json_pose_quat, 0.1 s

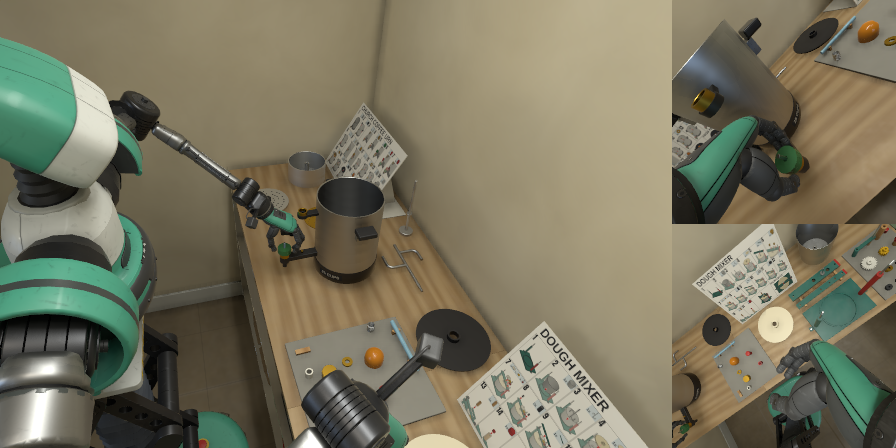R 377 -339 467, 5 79 -61, 48 -56 -68, 30, tips 15 24 125, 24 69 125, 6 69 125, -10 40 66, -22 39 60. L 418 355 114, -1 0 -100, -98 20 1, 45, tips 15 -17 124, 24 -77 126, 6 -76 125, -10 -40 62, -22 -40 56. Base. Camera 215 -615 1034, 27 72 -64, 95 -30 6
{"right": {"position": [0.377, -0.339, 0.467], "rotation": [0.421, -0.872, -0.211, -0.131], "gripper": 0.030, "thumb": [0.015, 0.024, 0.125], "index": [0.024, 0.069, 0.125], "middle": [0.006, 0.069, 0.125], "ring": [-0.010, 0.040, 0.066], "little": [-0.022, 0.039, 0.060]}, "left": {"position": [0.418, 0.355, 0.114], "rotation": [0.004, 0.631, -0.776, -0.006], "gripper": 0.045, "thumb": [0.015, -0.017, 0.124], "index": [0.024, -0.077, 0.126], "middle": [0.006, -0.076, 0.125], "ring": [-0.010, -0.040, 0.062], "little": [-0.022, -0.040, 0.056]}, "base": [0.000, 0.000, 0.000]}

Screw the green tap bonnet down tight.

{"right": {"ring": [-0.010, 0.040, 0.065], "little": [-0.021, 0.039, 0.060]}, "left": {"position": [0.419, 0.355, 0.114], "rotation": [-0.002, 0.757, -0.654, -0.005], "middle": [0.006, -0.077, 0.125], "ring": [-0.010, -0.040, 0.065], "little": [-0.022, -0.040, 0.058]}}
